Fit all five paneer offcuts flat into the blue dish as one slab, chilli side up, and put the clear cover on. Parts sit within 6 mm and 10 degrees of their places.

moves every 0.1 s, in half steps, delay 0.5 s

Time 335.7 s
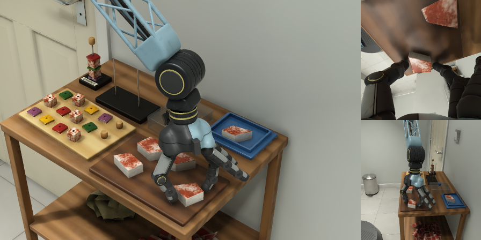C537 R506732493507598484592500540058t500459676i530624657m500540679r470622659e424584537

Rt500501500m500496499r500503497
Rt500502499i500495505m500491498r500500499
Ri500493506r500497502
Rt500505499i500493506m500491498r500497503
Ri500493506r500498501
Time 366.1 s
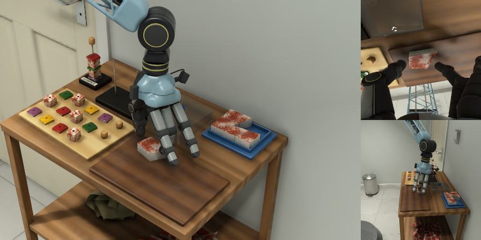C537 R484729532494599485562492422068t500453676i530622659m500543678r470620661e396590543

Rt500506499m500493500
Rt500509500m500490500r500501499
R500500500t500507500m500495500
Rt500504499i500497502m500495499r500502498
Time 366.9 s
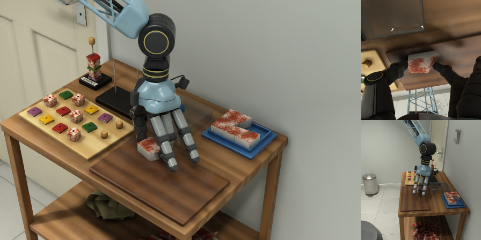C537 R484732532494599485562492422057t500458676i530625657m500539678r470622659e397591543

Ri500492506r500495503
Ri500492505r500495503
R500496500r500495504
R500476500r500493504
R504456501500506500500i500498501r500495503
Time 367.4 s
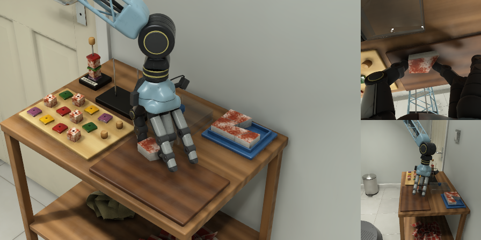C537 R484732532494599485562492422056t500459676i530616664m500538678r470617664e397591543

R525452506500530500500r500499500
R548462513500558500500r500498501
R564480518500576500500e568506489
R567494520502582501500e572516484
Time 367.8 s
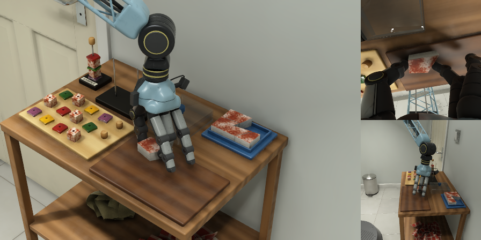C537 R484731532494599485562492422055t500459676i530607670m500537678r470612667e397590543

R567502517502584501500
R567500520502584501500
R567502518502584501500
R567502518503586500500
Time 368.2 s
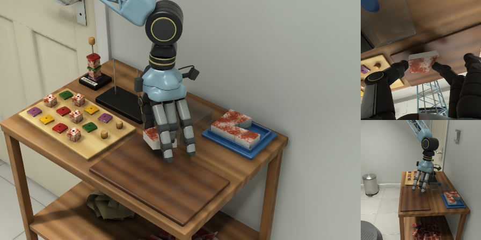C537 R490722534491599488537492408055t500459676i530606670m500537678r470607670e405586542

R566502519503586500500
R566500519503584500500
R566500519503584500500e547512478
R566500519501584498500
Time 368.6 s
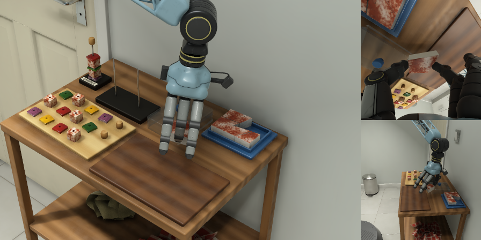C537 R504723539485599495477491403055t500459676i530606670m500537678r470605671e421589538

R563502520501584498500
R563502520503582500500
R561502518503580500500
R560500517501578498500
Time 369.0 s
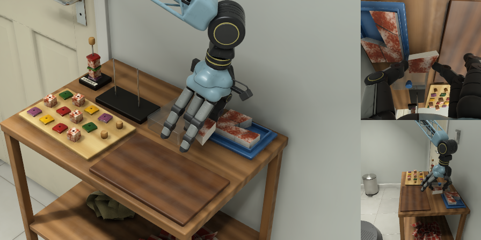C537 R518723543485599505424492435055t500459676i530606670m500537678r470605671e433591533

R556500519501576498500
R556500519501574498500
R550502517503566500500
R540500513503554500500
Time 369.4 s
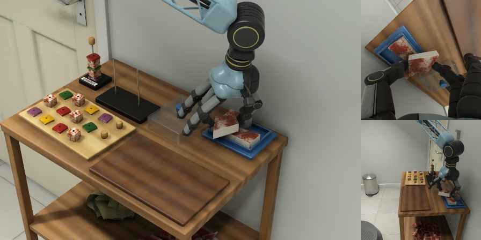C537 R532724547490599513401492490055t500459676i530606670m500537678r470605671e441594528

R526500509501536498500
R512498504501516498500
R502500501500504500500
R500500500500500500500
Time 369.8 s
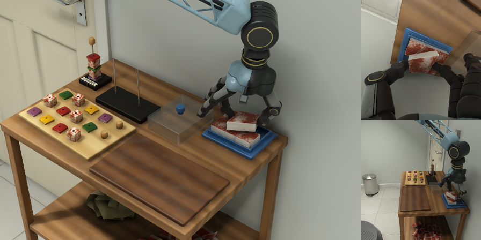C537 R544724551499599515411492544055t500459676i530606670m500537678r470605671e447597524

hold
R501500498502500501500
R501500498504500508500
R502504497506500509500
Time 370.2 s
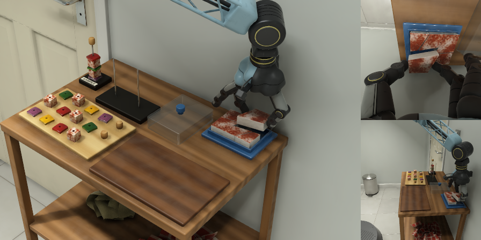C537 R549724553503599516422492563055t500459676i530606670m500537678r470605671e448599523

R504510495507498510500
R502510497506498509500
R504510495507500508500
R500508497505500506500
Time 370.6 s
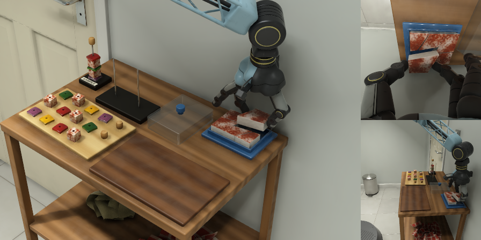C537 R549724553502599516423491563055t500459676i530606670m500537678r470605671e450599522

R492510497505500506500
R489508502
R494510498
R500508500
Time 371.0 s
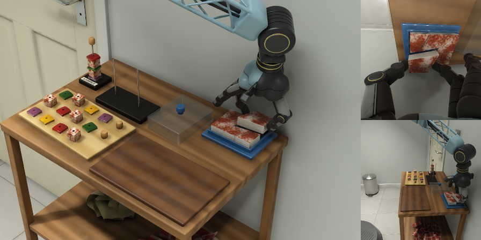C537 R550726553494598520423483561055t500459676i530606670m500537678r470605671e456601517

R501508498
R500506500
hold
hold
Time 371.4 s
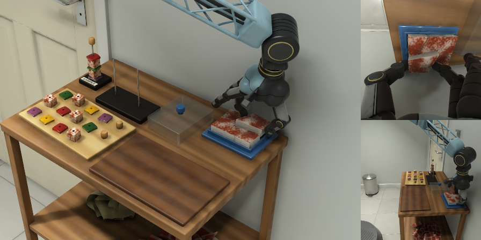C537 R548728552491597523424478561055t500459676i530606670m500537678r470605671e457602516

hold
Rt500502500m500497500
Rt500499500m500499500
Rm500501500
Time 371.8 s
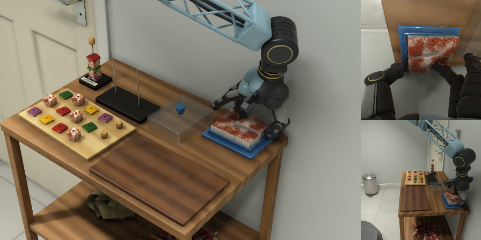C537 R548730552491597523424478561055t500459676i530606670m500537678r470605671e457603515

Rt500499500
Rt500499500m500501500
Ri500501499m500502500r500501499
Rt500496500i500510494m500506500r500510494
Ri500513491r500514491
Rt500497500i500513491r500514490
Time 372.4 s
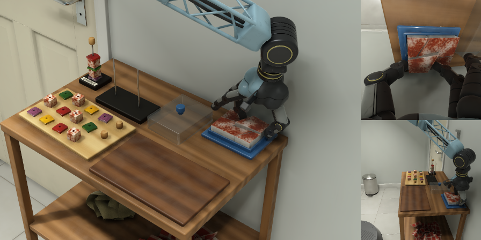C537 R548730552491597523424478561058t500457676i530606670m500538678r470605671e457603515

Ri500510492r500509492
Rr500505495
Ri500504496r500505496
Rr500508492
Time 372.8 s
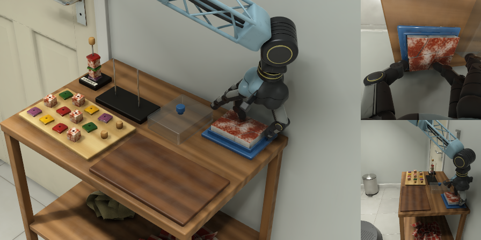C537 R548730552491597523424478561064t500455676i530614666m500542678r470614666e457603515

Ri500502499r500508493
Rr500505496
R500486497t500504500m500497500r500503497
R498464496500498500500t500507500m500493500
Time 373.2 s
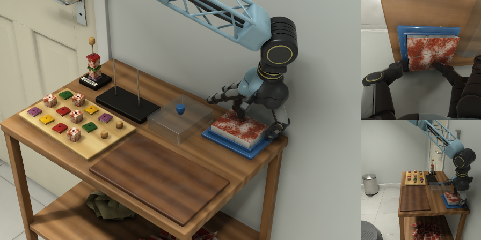C537 R548730552491597523424478561067t500454676i530623658m500544678r470618662e457603515

R478450486494486501500t500510500m500490500
R447456468486466502500t500512500m500488500e453466542
R418472456479448502500t500512500m500488500
R401484456472434501500t500503499i500498502m500495499r500498502
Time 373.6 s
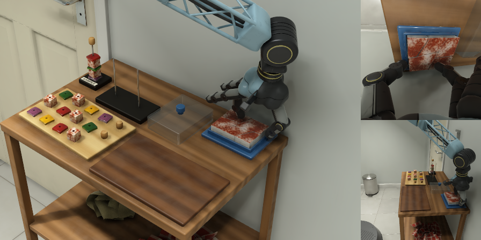C537 R548729552491597523424478561066t500454676i530625657m500544678r470624657e457602516

R394490468468426499500t500501500i500499500m500499500r500501500e400480557
R392492491466420495500t500502500m500498500e399456555
R396492522467418490500t500502500m500498500r500500499e403442550
R408492553469420484500t500504499i500499500m500494498r500496503e392464547
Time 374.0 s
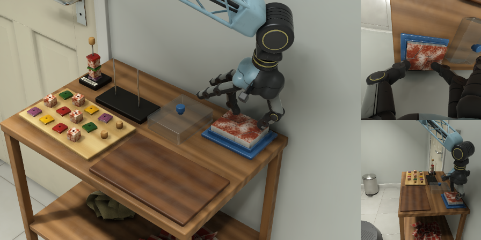C537 R538721546487598513412482545042t500466676i530625657m500532678r470624657e448595524

R421494576473426482500t500502500i500505495m500499500r500501499e374498541
R432494594477430480500i500506495m500498500r500503497
R444496595482440481500t500499500m500502501r500506495
R457496580488452483500t500501500m500499500
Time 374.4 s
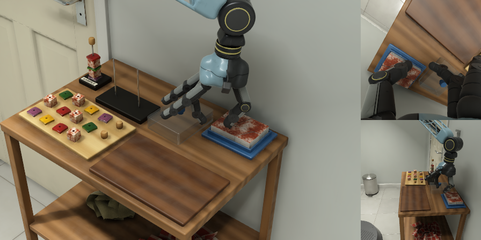C537 R517719543492599486401491493037t500468676i530620661m500528678r470624658e428586536

R473496552493468490500t500504499i500501499m500495499r500502499
R488498526496486495500t500499500i500501499m500501500r500502498
Rt500500501i500501499
Rt500499501m500503501
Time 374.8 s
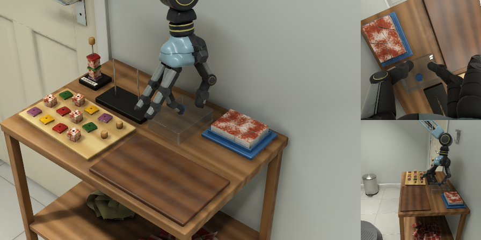C537 R503717560516595472415498447033t500470676i530622660m500526678r470621661e403588543

hold
R500506497
R502520494
R503532492
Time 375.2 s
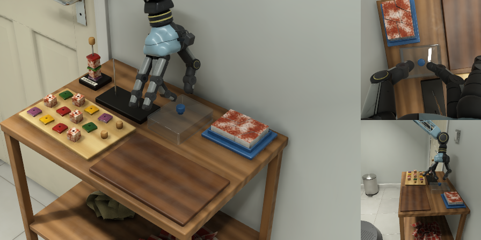C537 R500717567524593471424500435032t500471675i530624658m500526677r470623658e395591543

R502540494
R500540497
R498530499
R501520498
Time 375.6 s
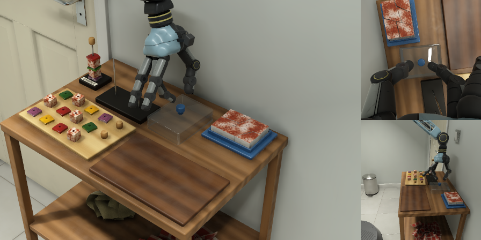C537 R500719567524593471424500435034t500470676i530625657m500527678r470624657e396592543

hold
hold
hold
R500500500t500503500m500497500
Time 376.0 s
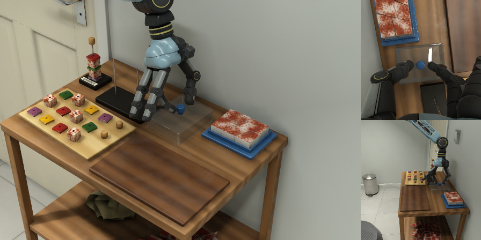C537 R500726566524593471424500435034t500470676i530625657m500527678r470624657e397597542

Rt500505500m500495500
R500500500500498500500t500505500m500495500
Rt500505500m500495500
Rt500505500m500495500
Rt500505500m500495500
Rt500505500m500500499
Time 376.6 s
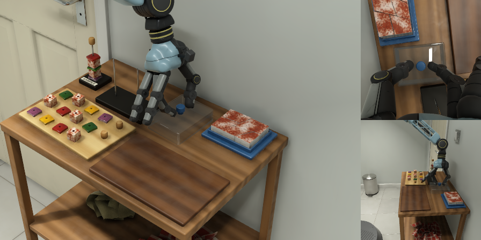C537 R500727566524593471424500435032t500471676i530625657m500526678r470624657e398598542

Rt500502499m500497499
Rt500504498i500498502m500492497r500497502
Rt500506498i500493506m500487496r500493506
Rt500506498r500493506
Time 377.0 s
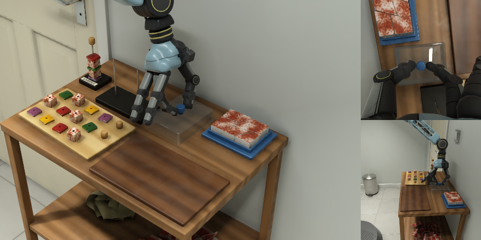C537 R500727566525593472424500435021t500477676i530625657m500521678r470624657e398598542

Ri500492507r500492506
Ri500492506r500492506
Ri500492506r500492506
Ri500492506r500492505
R500492497i500492505r500492505
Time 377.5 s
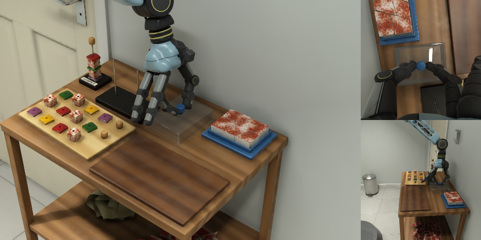C537 R500727566525593472424500435019t500478676i530620662m500520678r470619662e398598542

R500472497i500495503r500492505
R502450497500496500500t500505498i500498501m500491497r500492505
R512436491500484500500t500503499i500498501m500494498r500494503
R523442480500468500500t500504499i500499500m500493498r500499500
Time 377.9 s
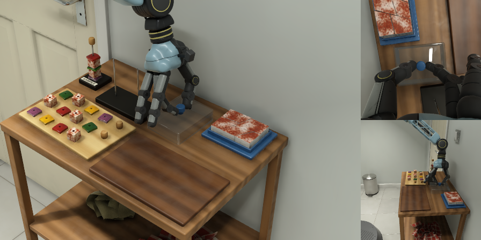C537 R500727566525593472424500435019t500478676i530611668m500520678r470610668e398598542

R534466471500452500500t500505498m500492497
R542490464498442499500t500506498i500498501m500491497r500499500e527438500
R544500465498440499500i500495502m500490497r500496502
R544500468498444499500t500507498i500494503r500495502
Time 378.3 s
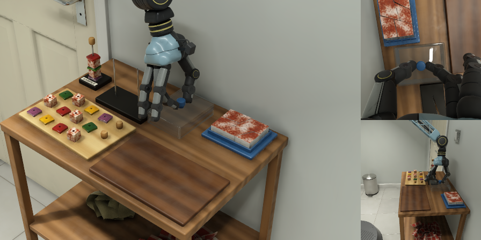C537 R501719565526593473428500431019t500478676i530606671m500520678r470601674e395590543

R543498472498446499500i500494503r500496502
R541500476500448500500i500495502
R540500480500452500500
R539500484500454500500
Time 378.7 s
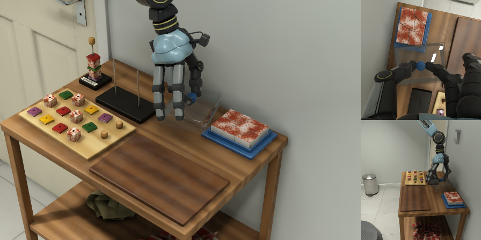C537 R509715559534593485460500408019t500478676i530603673m500520678r470599674e400576544

R537500488500456500500
R537498490500458500500e623450432
R537500490500460500500e617462427
R538500493502460501500e617472420
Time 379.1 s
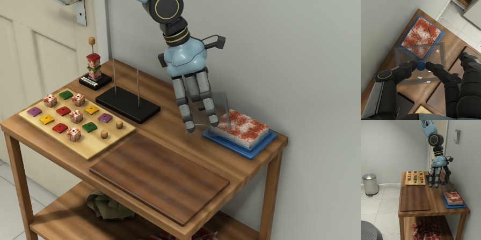C537 R518715555538593499497500400019t500478676i530596676m500520678r470596676e420562538

R539502494502458501500e616478412
R542500497500452500500e619484401
R550500497500448500500e619494394
R550498497502454501500e601504405
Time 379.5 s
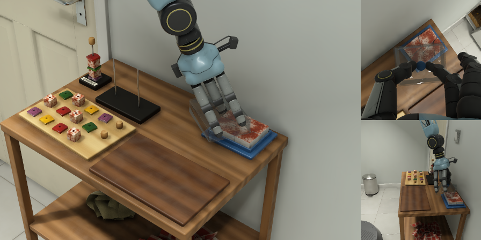C537 R526715553537592510528499404019t500478676i530595676m500520678r470595676e444552525

R534500498500464503500
R514500501502480501500
hold
hold
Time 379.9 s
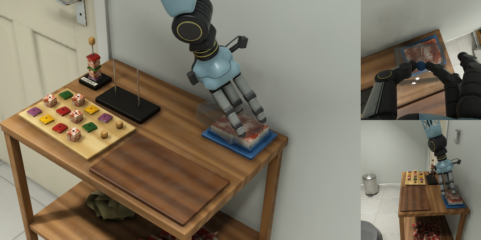C537 R534716553532592520555499417019t500478676i530595676m500520678r470595676e465549509

hold
R498504503
R495512506500498500500
R495520504
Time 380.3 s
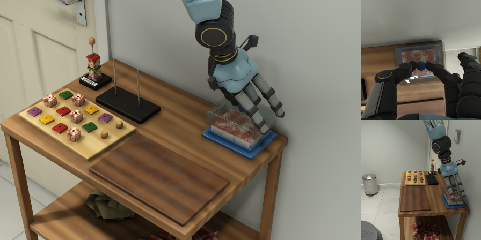C537 R538716553528592526568500427019t500478676i530595676m500520678r470595676e474550500

R497524500
R500526500
R500526500
R500520500
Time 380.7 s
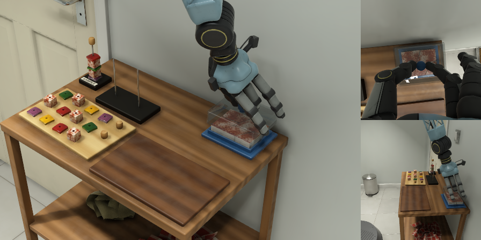C537 R538717554528592526569500427019t500478676i530595676m500520678r470595676e474552500

R501514498
hold
hold
hold
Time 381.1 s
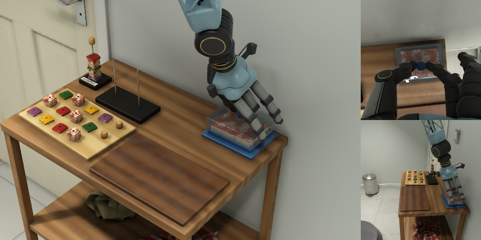C537 R538722554527593526569500427019t500478676i530595676m500520678r470595676e475557500

hold
R500500500t500503499m500494498
Rt500499500m500499500
Rm500501500
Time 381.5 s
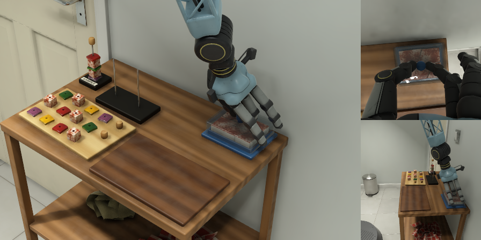C537 R538724554528592526569500427019t500478676i530595676m500520678r470595676e476558499

Rt500499500
Rt500499500m500501500
Rt500499500m500501500
Rt500495500i500502499m500505500r500502499
Rt500494500i500514493r500515492
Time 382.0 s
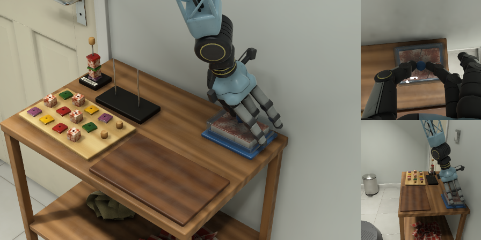C537 R538724554528592526569500427021t500477676i530595676m500521679r470595676e476559500

Rt500495500i500520489r500517491
Rr500519488
Ri500516489r500515489
Ri500511491r500512490
R498490499i500508493r500508493
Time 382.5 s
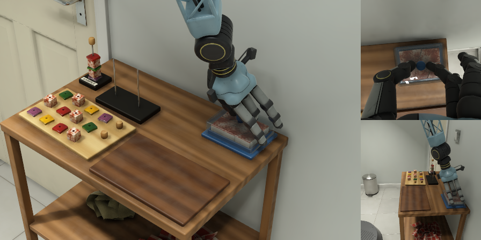C537 R538724554528592526569500427028t500473676i530598674m500525679r470599675e476558500

R497472498i500504497r500505496
R491450488t500498500i500505496m500503500
R481432478t500494500m500506500
R474422468t500491500i500502498m500509500
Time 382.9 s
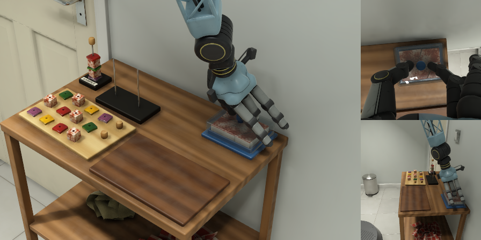C537 R538724554528592526569500427033t500471676i530621661m500527679r470620661e476558500

R470422463t500489499m500511499
R470434467499500502500t500491499i500502498m500509499
R476448472t500494500
R483468482
